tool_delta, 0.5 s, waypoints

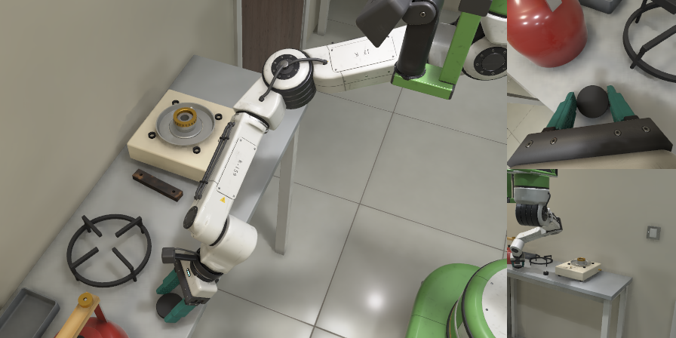R -169 1086 534, -61 76 -23, -35 0 94, 57. Base. Camera 1109, 0 77 64, 100 -1 0

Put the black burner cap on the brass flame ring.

R511526473499499501490 B500500500
